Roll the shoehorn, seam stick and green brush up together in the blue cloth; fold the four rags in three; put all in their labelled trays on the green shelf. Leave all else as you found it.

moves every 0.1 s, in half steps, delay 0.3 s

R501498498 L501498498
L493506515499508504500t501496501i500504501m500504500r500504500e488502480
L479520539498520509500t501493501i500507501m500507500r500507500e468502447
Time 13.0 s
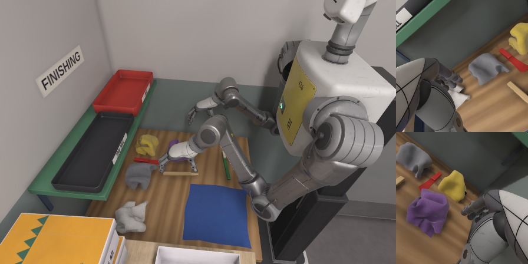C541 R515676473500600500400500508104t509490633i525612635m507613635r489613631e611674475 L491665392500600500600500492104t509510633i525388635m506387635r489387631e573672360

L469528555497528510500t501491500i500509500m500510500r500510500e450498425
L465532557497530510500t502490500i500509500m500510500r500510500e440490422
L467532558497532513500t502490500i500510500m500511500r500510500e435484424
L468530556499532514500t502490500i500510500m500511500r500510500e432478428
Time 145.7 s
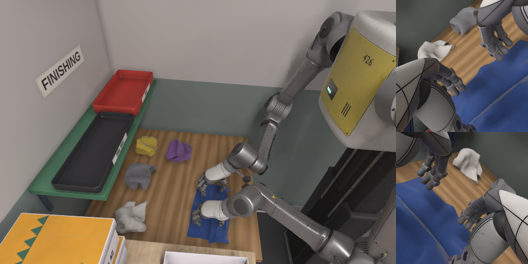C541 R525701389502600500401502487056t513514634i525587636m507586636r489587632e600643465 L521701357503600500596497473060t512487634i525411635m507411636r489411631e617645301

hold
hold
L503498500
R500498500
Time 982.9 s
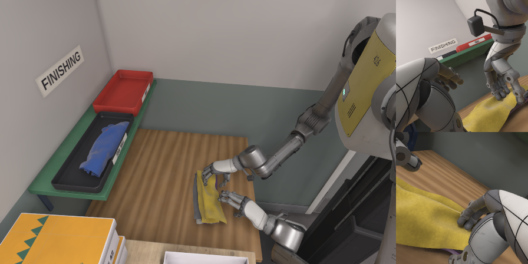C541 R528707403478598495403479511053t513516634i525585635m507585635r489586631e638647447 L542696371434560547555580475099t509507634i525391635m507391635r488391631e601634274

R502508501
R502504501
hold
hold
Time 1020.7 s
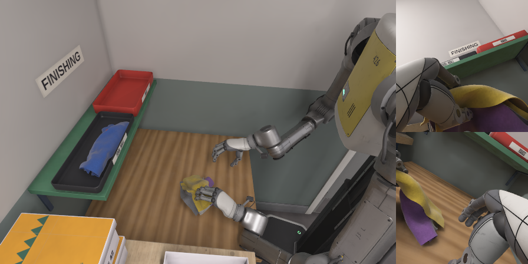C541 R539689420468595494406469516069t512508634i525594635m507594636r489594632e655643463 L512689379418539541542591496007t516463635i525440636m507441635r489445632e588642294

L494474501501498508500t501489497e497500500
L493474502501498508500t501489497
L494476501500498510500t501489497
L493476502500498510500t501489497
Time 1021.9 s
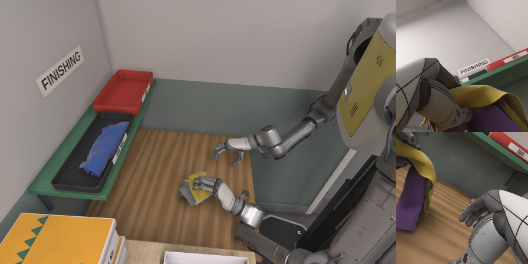C541 R540688421467594494406469516069t512508634i525594635m507594636r489594632e655643463 L509674380410523538524597498007t516463635i525440636m507441635r489445632e586641294

L485500493t501489497
Lt501489497
Lt501489497
Lt501489497
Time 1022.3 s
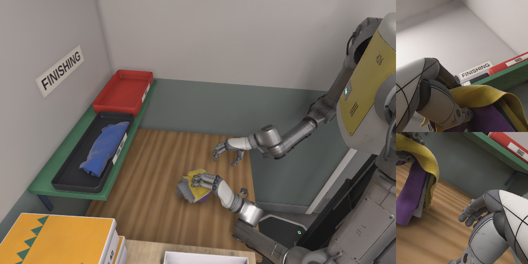C541 R540688421467594494406469516069t512508634i525594635m507594636r489594632e655643463 L508672381409520537521598498007t516463635i525440636m507441635r489445632e585641295

Lt501489497
Lt501489497
Lt501489497
Lt501489497
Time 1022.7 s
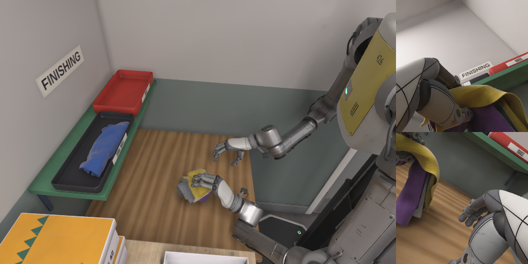C541 R540688421467594494406469516069t512508634i525594635m507594636r489594632e655643463 L508672381409520537521598498007t516463635i525440636m507441635r489445632e585641295

Lt501489497
Lt501489497
Lt501489497
L485498496t501489497
L484488500498498499500t501489497
L485478506t501489497
L491474511498496499500t501489497
L499474514t501489497
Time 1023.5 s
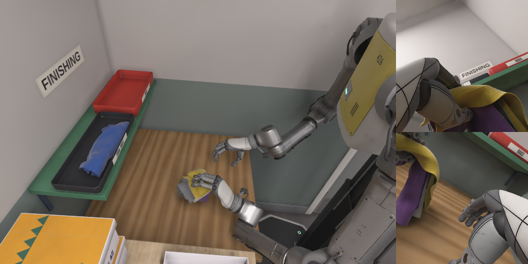C541 R540688421467594494406469516069t512508634i525594635m507594636r489594632e655643463 L508672381409520537521598498007t516463635i525440636m507441635r489445632e585641295

L505472517501498498500t501489497
L506470515501498498500t501489497
L504472514500496500500t501489497
L502474514500496500500t501489497
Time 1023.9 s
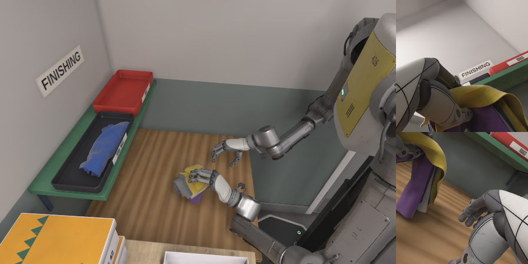C541 R538689420468595494406469516069t512508634i525594635m507594636r489594632e655643463 L505668383409522535522597498007t516463635i525440636m507441635r489445632e585641294

L500476516498498499500t501489497
L500478513498498499500t501489497
L502486507t501489497
Lt501489497
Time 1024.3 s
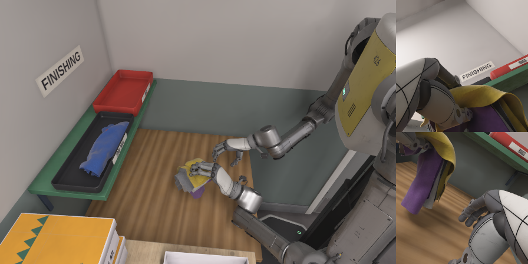C541 R539689420468595494406469516069t512508634i525594635m507594636r489594632e655643463 L506662387408523532523597498007t516463635i525440636m507441635r489445632e587642295

Lt501489497
L503498500t501489497
Lt501489497
Lt501489497
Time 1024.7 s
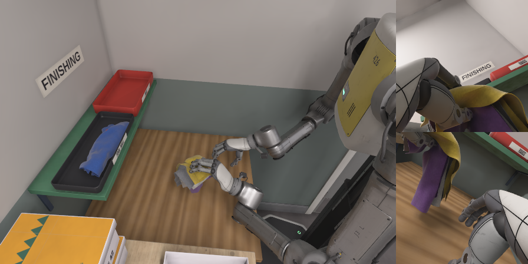C541 R539689420468595494406469516069t512508634i525594635m507594636r489594632e655643463 L506659388408523531524597498007t516463635i525440636m507441635r489445632e587642296

Lt501489497
Lt501489497
Lt501489497
Lt501489497
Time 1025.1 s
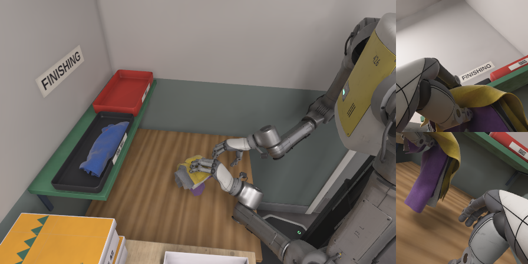C541 R539689420468595494406469516069t512508634i525594635m507594636r489594632e655643463 L506659388408523532524597498007t516463635i525440636m507441635r489445632e587642296

Lt501489497
Lt501489497
Lt501489497
Lt501489497
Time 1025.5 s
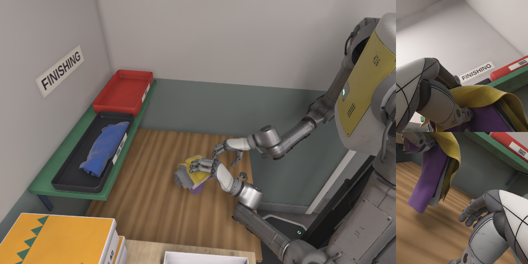C541 R539689420468595494406469516069t512508634i525594635m507594636r489594632e655643463 L506659388408523532524597498007t516463635i525440636m507441635r489445632e587642296

Lt501489497
Lt501489497
Lt501489497
Lt501489497
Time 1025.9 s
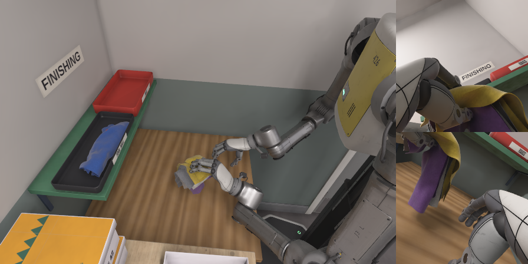C541 R539689420468595494406469516069t512508634i525594635m507594636r489594632e655643463 L506659388408523532524597498007t516463635i525440636m507441635r489445632e587642296

Lt501489497
Lt501489497
Lt501489497
R508498503 L502498501t501489497
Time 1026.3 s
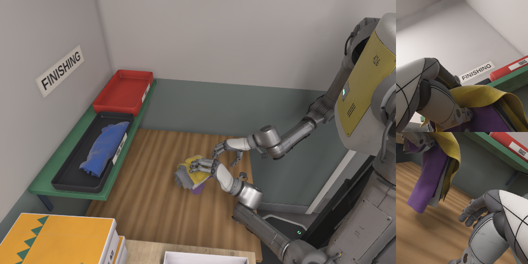C541 R539689420468595494406469516069t512508634i525594635m507594636r489594632e655643463 L506659388408523532524597498007t516463635i525440636m507441635r489445632e587642296

R534496519498506499500 L500498516500502500500t501489497
R564494535498512496500 L498498532501504498500t501489497
R579492542499514494500e570480517 L498498542503504500500t501489497
R575492541499514494500 L498498542502504501500t501489497
R569494539499514494500 L496500540500504500500t501489497
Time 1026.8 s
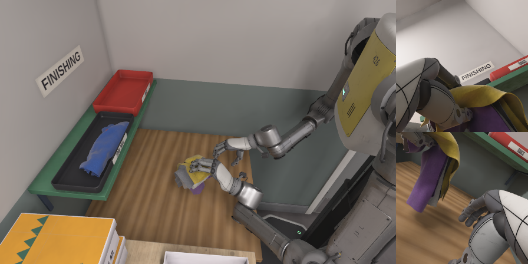C541 R540689421468595494406469516069t512508634i525594635m507594636r489594632e658642464 L506660388408523532524597498007t516463635i525440636m507441635r489445632e587642297

R564496535499514494500 L496500540501506498500t501489497e491506531
R561494533501512493500 L497500539t501489497
R556494532501512493500 L497500539500504500500t501489497
R552494528499514494500 L498500542500506500500t501489497
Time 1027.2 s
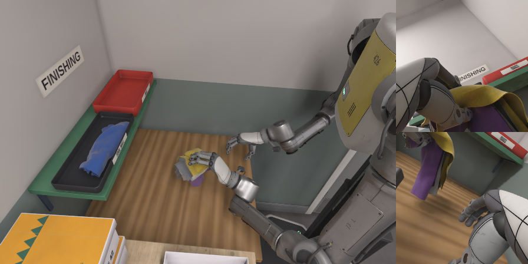C541 R557687431471596496408474527069t512508634i525594635m507594636r489594632e672638466 L505660398409523535524597498007t516463635i525440636m507441635r489445632e584643303

R547496524499514494500e537482499 L498502542t501489497
R542496521499514494500 L496500540503504500500t501489497
R538496520501514493500 L498502542503506500500t501489497
R532496518501514493500 L498502544501506498500t501489497
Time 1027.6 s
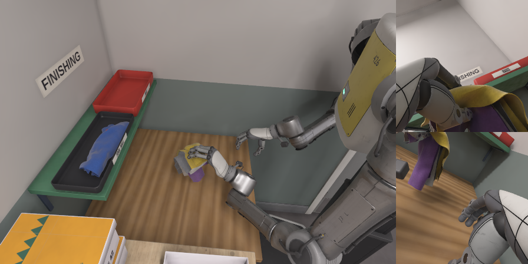C541 R569686438476597498409478536069t512508634i525594635m507594636r489594632e684634466 L504660407411523538524597498007t516463635i525440636m507441635r489445632e582644310

R527496514501514493500 L498504547500504497500t501489497
R523496510499514494500 L496506553500504497500t501489497
R519498508499514494500 L497508556501504498500t501489497
R512498504499514494500 L497508556501504498500t501489497
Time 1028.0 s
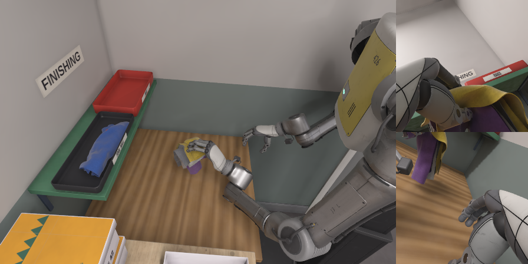C541 R577685442480598500413482545069t512508634i525594635m507594636r489594632e690631465 L503661416412523542524597498007t516463635i525440636m507441635r489445632e578644318

R506498502499512494500 L496510553500504497500t501489497
L497510549501504496500t501489497
L499512540t501489497
L501514528500504497500t501489497
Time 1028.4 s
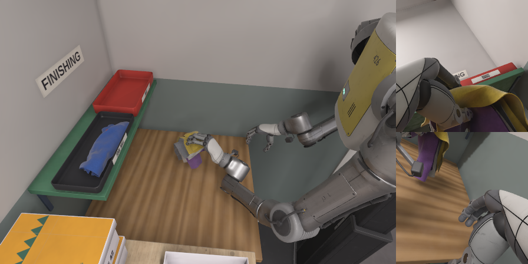C541 R581685444484599500416486553069t512508634i525594635m507594636r489594632e692631461 L502663427413523544525597498007t516463635i525440636m507441635r489445632e575643329

R502498497 L501512518500504497500t501489497
L501514506t501489497
L501514496500502497500t501489497
L501516488501500496500t501489497
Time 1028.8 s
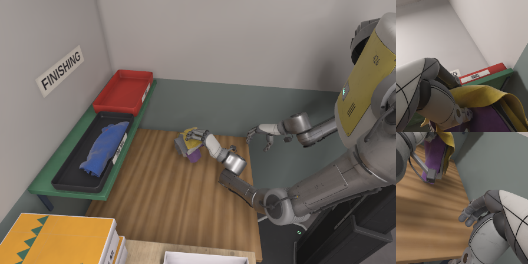C541 R581685445486599501418488556069t512508634i525594635m507594636r489594632e692632460 L501666437415524546527596498007t516463635i525440636m507441635r489445632e573641339

L500518484501500496500t501489497
L499518482500500497500t501489497
L499518482500500497500t501489497
L500518480501500496500t501489497
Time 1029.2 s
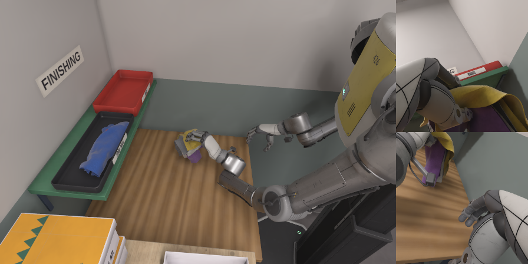C541 R581685445486599501418488556069t512508634i525594635m507594636r489594632e692632460 L501669438416526548528596497007t516463635i525440636m507441635r489445632e572641340

L500518477499500494500t501489497
L498518473t501489497
L498518470498500496500t501489497
L498518468499500494500t501489497
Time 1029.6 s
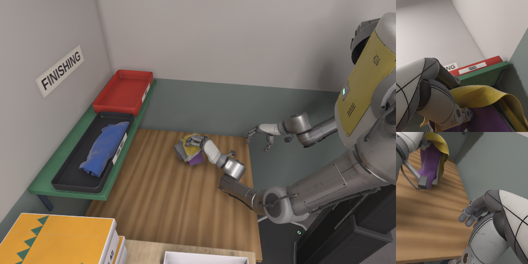C541 R581685445486599501418488556069t512508634i525594635m507594636r489594632e692632460 L501674434417528548531595498007t516463635i525440636m507441635r489445632e572641339

L499518466501500496500t501489497
L499518463501500496500t501489497e509506476
L499518463t501489497
R501498498500502500500 L499510476500500497500t501489497
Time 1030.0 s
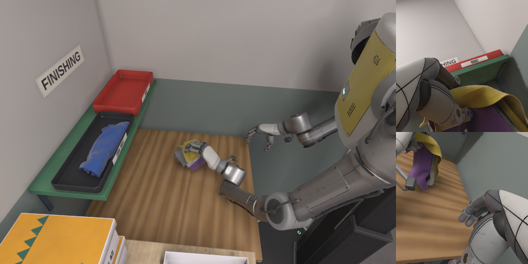C541 R581685445486599501418488556069t512508634i525594635m507594636r489594632e692632460 L500678429418532547535594497007t516463635i525440636m507441635r489445632e573642334

Lt501489497
L501498498t501489497
Lt501489497
Lt501489497
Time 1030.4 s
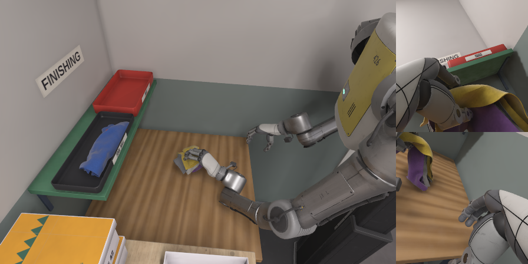C541 R581685445486599501419488557069t512508634i525594635m507594636r489594632e692632460 L500682422419534547537593497007t516463635i525440636m507441635r489445632e574643330

Lt501489497
Lt501489497
Lt501489497
Lt501489497
Lt501489497
Lt501489497
L502500497t501489497
L500506487501500496500t501489497
L499512479501500493500t501489497
L498516473499500492500t501489497
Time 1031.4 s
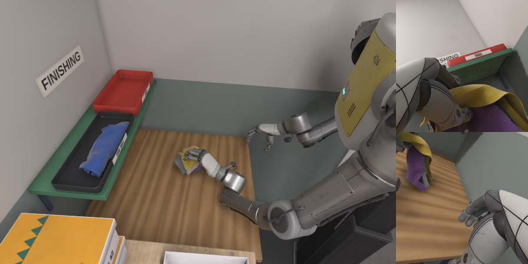C541 R581685445486599501419488557069t512508634i525594635m507594636r489594632e692632459 L500682422419534547537593497007t516463635i525440636m507441635r489445632e574643329

L499518472499500492500t501489497
L498518473500500490500t501489497
L499518476500500490500t501489497
L500518477499500492500t501489497
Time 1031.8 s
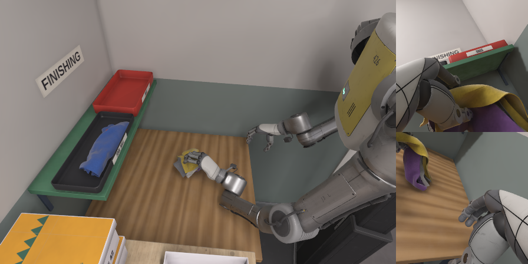C541 R581685445486599501419488557069t512508634i525594635m507594636r489594632e692632459 L499685419420538547541591496007t516463635i525440636m507441635r489445632e575643327

L500518477497500490500t501489497
L500518477499498489500t501489497
L499516479499498489500t501489497
L499516479500500490500t501489497
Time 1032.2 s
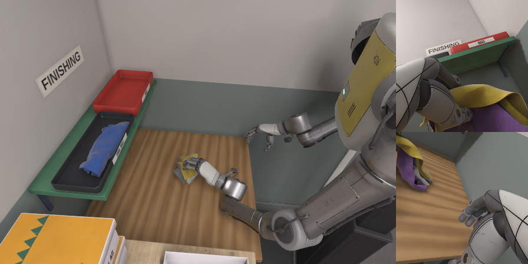C541 R581685445486599501419488557069t512508634i525594635m507594636r489594632e692632459 L499689414423543547547588496007t516463635i525440636m507441635r489445632e576643322

L499518479500500487500t501489497
L499518479500500487500t501489497
L499516482499500489500t501489497
L498516483499500489500t501489497
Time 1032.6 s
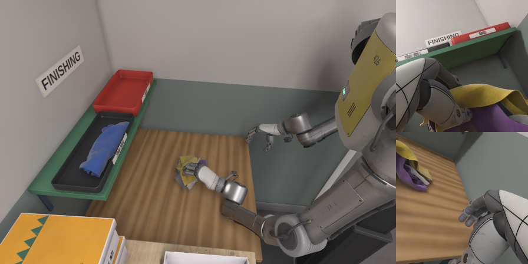C541 R581685445486599501419488557069t512508634i525594635m507594636r489594632e692632459 L499693410426549546553584496007t516463635i525440636m507441635r489445632e577643319

L498516483499500489500t501489497
L499510489t501489497
Lt501489497
Lt501489497
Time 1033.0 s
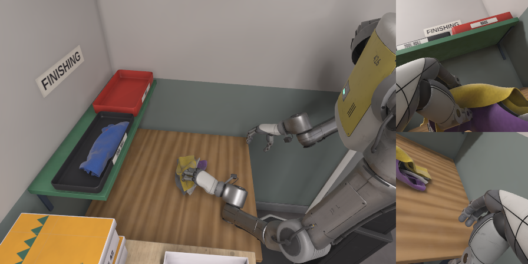C541 R581685445486599501419488557069t512508634i525594635m507594636r489594632e692632459 L498698406432556546562579495007t516463635i525440636m507441635r489445632e578643315

Lt501489497
L503496500t501489497
L502490504495500503500t501489497
L503484510487502507500t501489497
L503480512484502510500t501489497
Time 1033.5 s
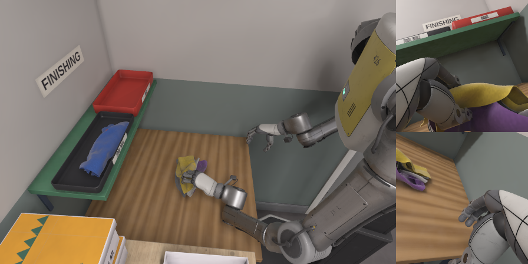C541 R581685445486599501419488557069t512508634i525594635m507594636r489594632e692632459 L498699405433559546564577495007t516463635i525440636m507441635r489445632e578643315

L504480511483502512500t501489497
L504478511483502512500t501489497
L504478511484502510500t501489497
L503478512486502512500t501489497
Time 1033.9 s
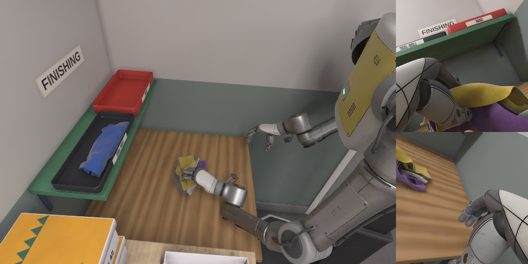C541 R581685445486599501419488557069t512508634i525594635m507594636r489594632e692632459 L498697406431559542560579489007t516463635i525440636m507441635r489445632e578644315

L503478512486502512500t501489497
L503478512484502510500t501489497
L504478511484504510500t501489497e509504502
L504478511484504510500t501489497e509504502
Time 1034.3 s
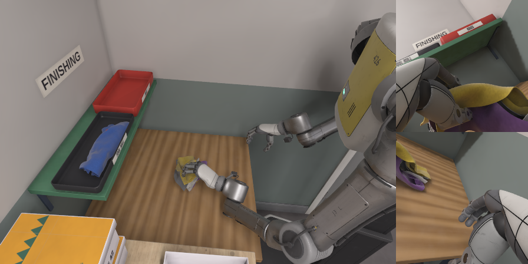C541 R581685445486599501419488557069t512508634i525594635m507594636r489594632e692632459 L499692409427558536554582478007t516463635i525440636m507441635r489445632e579644315

L504478511486502512500t501489497e505502504
L503476512486502512500t501489497
L503476512484502510500t501489497
L503476512483502509500t501489497
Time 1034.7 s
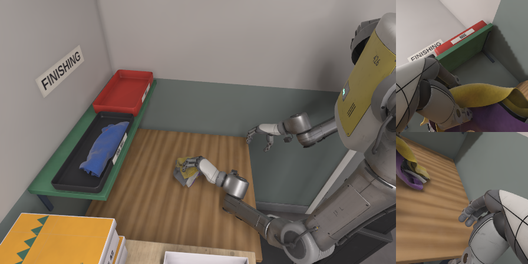C541 R581685445486599501419488557069t512508634i525594635m507594636r489594632e692632459 L499688411423556531547582467007t516463635i525440636m507441635r489445632e580644315

L503478512484504508500t501489497
L503478512485504506500t501489497
L503478512485504506500t501489497
L503476512484504508500t501489497
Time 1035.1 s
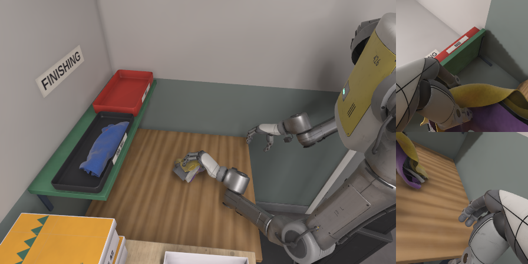C541 R581685445486599501419488557069t512508634i525594635m507594636r489594632e692632459 L499684414419554525540581457007t516463635i525440636m507441635r489445632e581645316

L503476512482504506500t501489497
L503476512483504505500t501489497
L504478514485504506500t501489497
L503478512485502506500t501489497
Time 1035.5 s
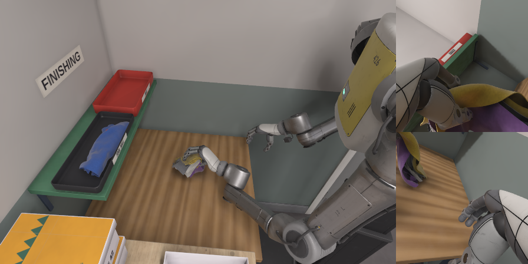C541 R581685445486599501419488557069t512508634i525594635m507594636r489594632e692632459 L499679417418553522535577447007t516463635i525440636m507441635r489445632e582645316

L503476512485502506500t501489497
L504476511482504506500t501489497
L503476510482504506500t501489497
L502474507485504506500t501489497
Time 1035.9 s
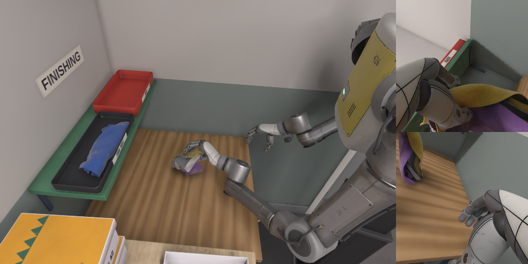C541 R581685445486599501419488557069t512508634i525594635m507594636r489594632e692632459 L499675420416552517531571437007t516463635i525440636m507441635r489445632e585645318

L502474507485504506500t501489497
L502474507485504506500t501489497
L503472505486504504500t501489497
L505472504486506504500t501489497
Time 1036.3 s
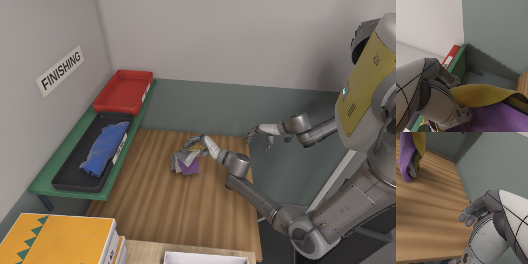C541 R581685445486599501419488557069t512508634i525594635m507594636r489594632e692632459 L500670422414550513526564428007t516463635i525440636m507441635r489445632e588646321

L503470505487506507500t501489497
L502470504487506507500t501489497e519502515
L502470504486506504500t501489497e519502518
L502470501486506504500t501489497e516500515
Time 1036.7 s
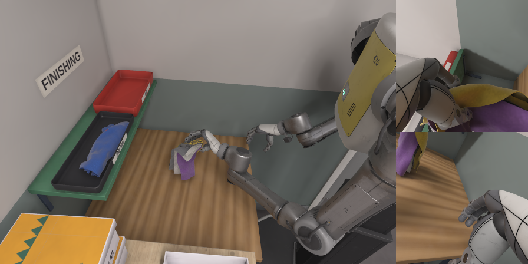C541 R581685445486599501419488557069t512508634i525594635m507594636r489594632e692632459 L500665423413549511523558421007t516463635i525440636m507441635r489445632e594647324

L502468501487506507500t501489497e508500509
L502466501487506507500t501490497e488498496
L502470501488506506500t501490497e466498481
L503480500492504504500t501490497e471498482
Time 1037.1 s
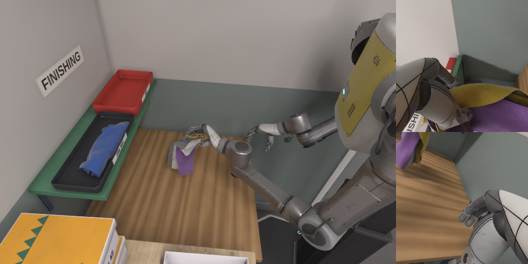C541 R581685445486599501419488557069t512508634i525594635m507594636r489594632e692632459 L500659424412546510516549414007t516463635i525440636m507441635r489445632e597647327

Lt501490497e488500493
Lt501490497
Lt501490497
Lt501490497
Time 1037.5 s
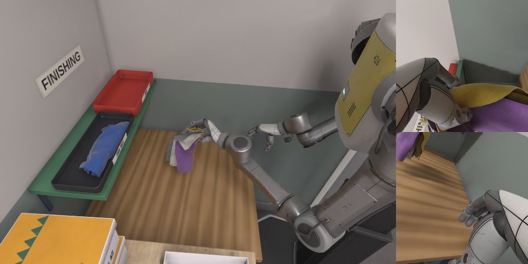C541 R581685445486599501419488557069t512508634i525594635m507594636r489594632e692632459 L500653425410543510510542410007t516463635i525440636m507441635r489445632e593647325

Lt501490497
L500498497t501490497
L501498496t501490497
L501498496498500499500t501489497
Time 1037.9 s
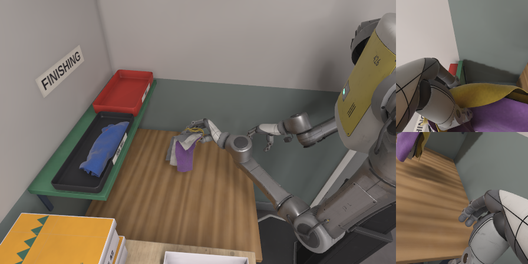C541 R581685445486599501419488557069t512508634i525594635m507594636r489594632e692632459 L500653425410543510510542410007t516463635i525440636m507441635r489445632e593647325

Lt501489497
Lt501490497
Lt501490497
Lt501490497
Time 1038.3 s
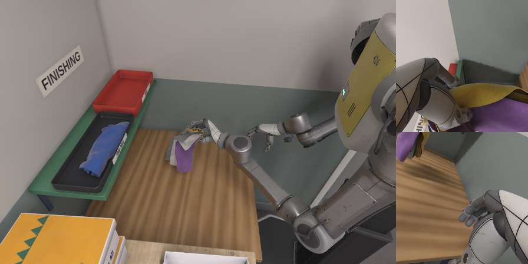C541 R581685445486599501419488557069t512508634i525594635m507594636r489594632e692632459 L500653425411544510510542410007t516463635i525440636m507441635r489445632e593647324

Lt501489497
Lt501489497
Lt501489497
Lt501490497
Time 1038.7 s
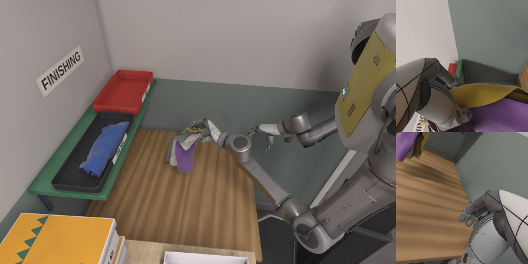C541 R581685445486599501419488557069t512508634i525594635m507594636r489594632e692632459 L500653425411544510510541410007t516463635i525440636m507441635r489445632e592647324

Lt501490497
Lt501489497
Lt501489497
L501496498502500501500t501489497
L500490497510502500500t501490497e493498489
L501484496517504498500t501490497e482498478
L499480494521506496500t501489497e474496472
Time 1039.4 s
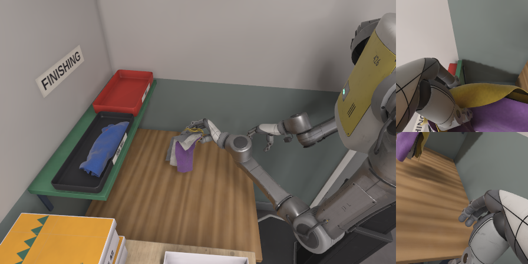C541 R581685445486599501419488557069t512508634i525594635m507594636r489594632e692632459 L500653425411544510510541410007t516463635i525440636m507441635r489445632e592647324

L498478496521506496500t501489497e468494470
L498480496521506499500t501489497e460490466
L498480496521504499500t501489497e454488464
L499480494522504497500t501489497e456488468
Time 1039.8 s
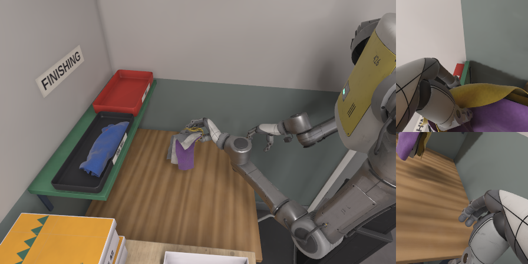C541 R581685445486599501419488557069t512508634i525594635m507594636r489594632e692632459 L500651425412544516509550414007t516463635i525440636m507441635r489445632e590646321

L498478496521506496500t501489497
L500480497521506496500t501489497
L500480497521506499500t501489497
L500480497521506499500t501489497
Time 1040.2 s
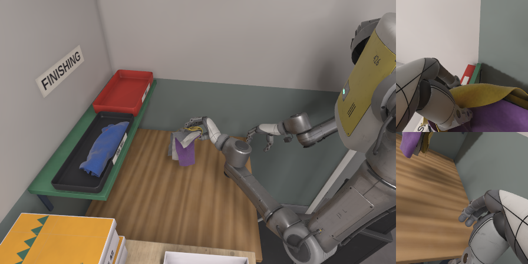C541 R581685445486599501419488557069t512508634i525594635m507594636r489594632e692632459 L499647424413542525508563422007t516463635i525440636m507441635r489445632e582644314

L498480496521506496500t501489497
L498480496521504496500t501489497
L500482497520504498500t501489497
L501488498t501489497
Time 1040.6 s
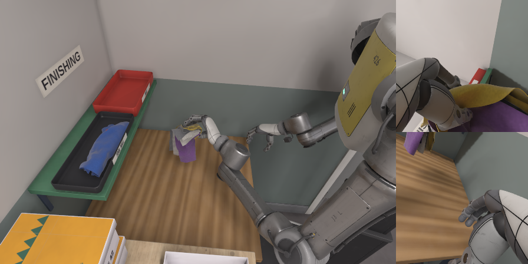C541 R581685445486599501419488557069t512508634i525594635m507594636r489594632e692632459 L499642425415539536506575434007t516463635i525440636m507441635r489445632e573641308

Lt501489497
Lt501489497
Lt501489497
Lt501489497
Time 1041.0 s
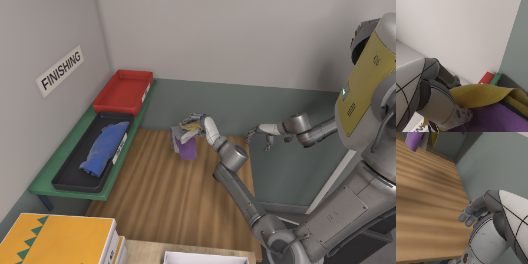C541 R581685445486599501419488557069t512508634i525594635m507594636r489594632e692632459 L498640424417536542506581442007t516463635i525440636m507441635r489445632e567638306

Lt501489497
Lt501489497
Lt501489497
Lt501489497
